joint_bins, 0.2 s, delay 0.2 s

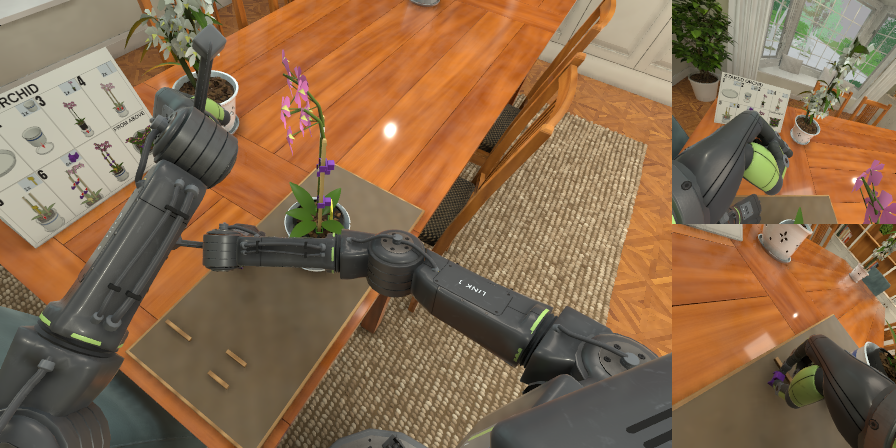R joints 76 -5 -83 43 38 -87 96, 642 -26 808, 0 2 -100, 71 -71 -1, 0, tips 16 35 123, 16 57 124, 7 43 70, -10 40 62, -21 39 56. L joints 107 16 -78 76 57 -64 117, 652 -43 1202, 41 -72 -56, -87 -50 1, 0, tips 21 -44 80, 18 -47 124, 6 -44 74, -10 -40 66, -22 -38 60. Torso joints 341. Base. Camera 175 144 1573, 43 -42 -80, -63 -77 7

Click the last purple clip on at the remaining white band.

130 129 129 129 129 126 127 0 128 131 127 128 126 127 128 128 126 128 128 127 128 129 127 129 127 131 125 132 128 125 0 128 128 128 128 128 128 128 128 128 128 128 128 128 128 128 128 128 128 128
